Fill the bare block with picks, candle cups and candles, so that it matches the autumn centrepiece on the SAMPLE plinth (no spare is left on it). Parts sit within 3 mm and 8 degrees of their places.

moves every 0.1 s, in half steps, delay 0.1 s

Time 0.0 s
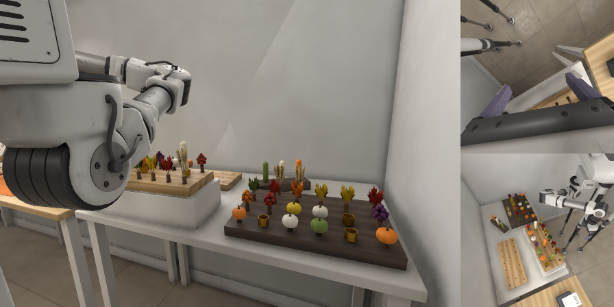C513 R378522394500600501429500570110e464489405

hold
R500494500
R500480500e500482500
R500462500e500464500
R500452500e500452500
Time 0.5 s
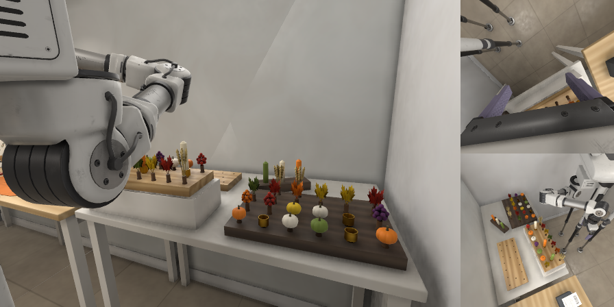C513 R378519394500600501429500570110e464488405

R500454500e500454500
R500462500e501458501
R500478500e501474501
hold
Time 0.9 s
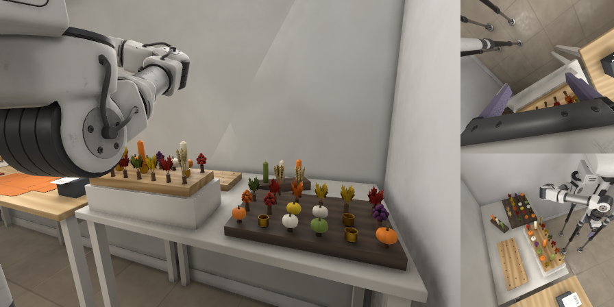C513 R378510394500600501429500570110e464479405

hold
hold
hold
hold
hold
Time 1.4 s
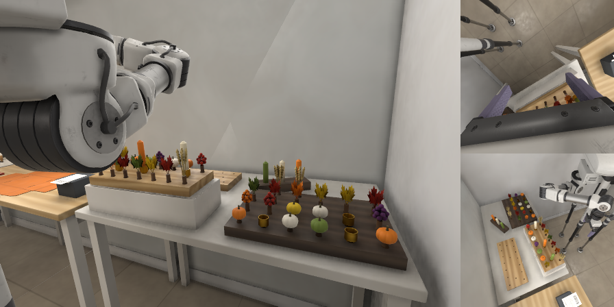C513 R378510394500600501429500570110e464478405

B501505501
B502512503
B502520506
R497502503 B503527508
B504533509
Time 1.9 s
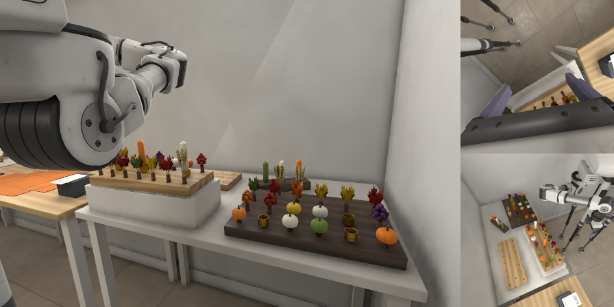C513 R375510397500600501429500570110e461477409

B505537510
B505540511
B505542512
B505543512
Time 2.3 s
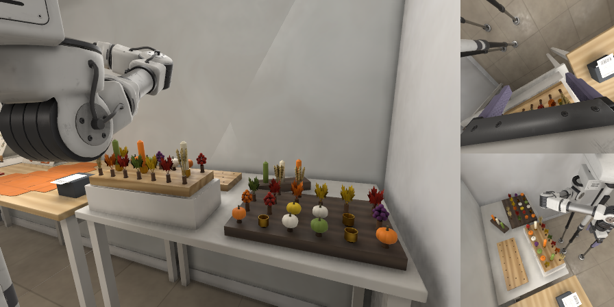C513 R362510407500600501427500568110e448477422

B505542511
B505539510
B504535509
B504529509
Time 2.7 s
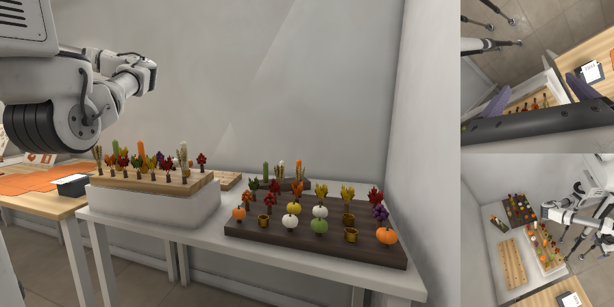C513 R347510419500600501425500566110e433477436

B503523507
B502516505
B501509502
hold
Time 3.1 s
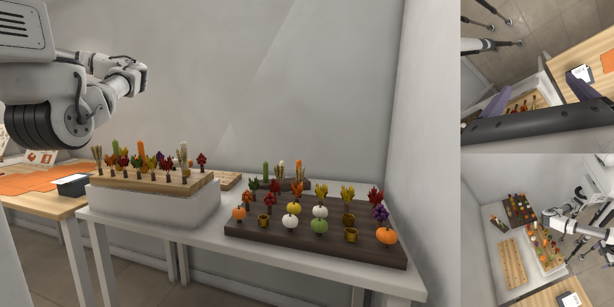C513 R338510426500600500423500564110e423477445

hold
hold
hold
hold
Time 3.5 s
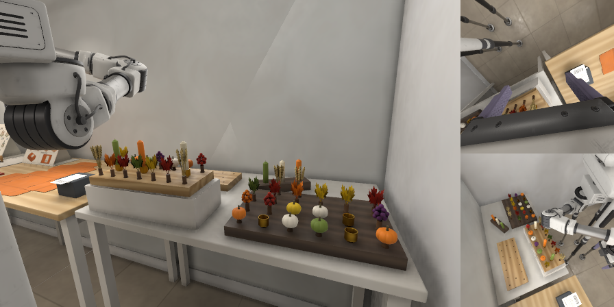C513 R338510426500600501423500564110e423477445

hold
R503500500500500500460
R514502500500506500460
R533504498500510500460
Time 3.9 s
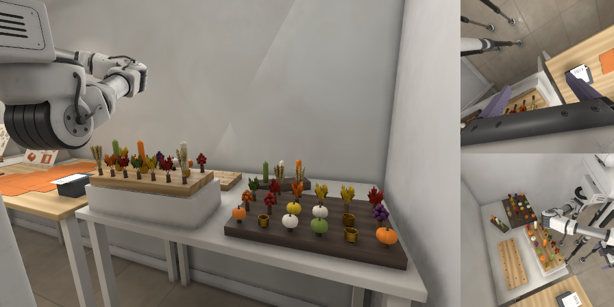C513 R338510426500600501423500564110e423477445

R558506498500514500500e571480485
R582510499500514500500e594476475
R605512499500514500460
R619514499499514501464
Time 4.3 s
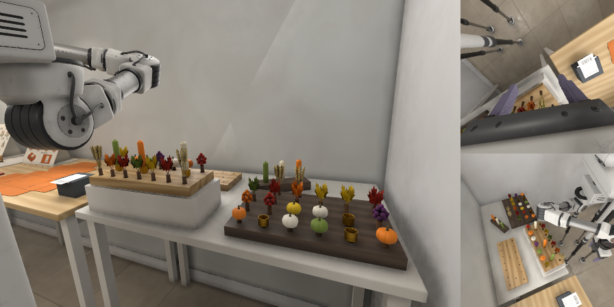C513 R351512426500600501430499571074e435475443

R627516499500514500500e634518455
R630516496500514500500e639506432
R630516493499514499500e635508419
R630516490499514499500e633502398
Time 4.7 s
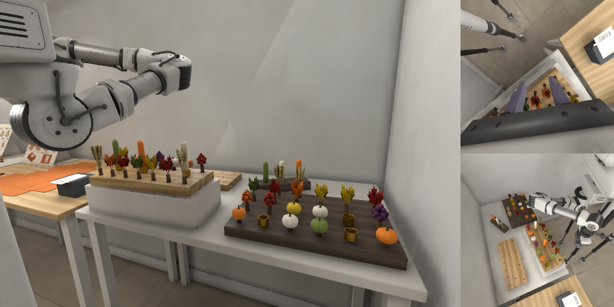C513 R376515425500600501437499578046e462477433

R630516487499514499500e625510387
R629516483501514499500e619504364
R628516477500514500500e606514352
R627516476500514500500e592514338
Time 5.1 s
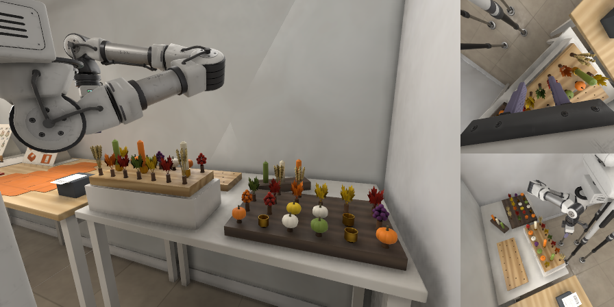C513 R402519423500600501445499583046e487479411

R627516473499514499500e575512327
R627518473500514497500e552504316
R627518470500514497500e533512314
R626518469500514500500e512514316
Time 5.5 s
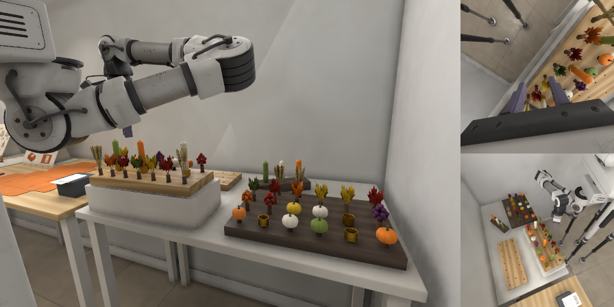C513 R428522417500600501453500588046e503482375

R624516468500514500500e495516325
R626516466500514497500e480512340
R626516466500514497500e465502353
R627516465500514497500e459506373
